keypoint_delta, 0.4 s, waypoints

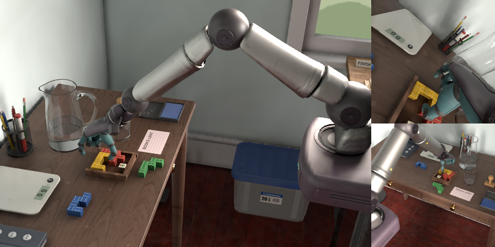R -240 929 1225, -2 100 3, -98 -3 21, 48, tips 16 6 121, 15 94 124, 6 43 71, -10 40 61, -21 39 56. Camera 977, 1 55 83, 100 -3 0

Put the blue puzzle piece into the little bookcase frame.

R493483444511499534490501456t500489503i500504501m500500503r500500503l500500502
